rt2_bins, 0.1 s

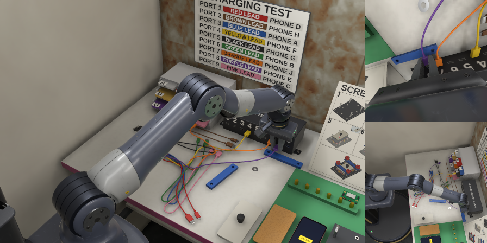R 712 -207 39, 19 -1 -98, 2 100 -1, 15. Base. Camera -325 -537 980, 65 44 -62, 55 -83 -2

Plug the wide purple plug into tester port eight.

0 128 128 128 128 128 128 255 128 128 128
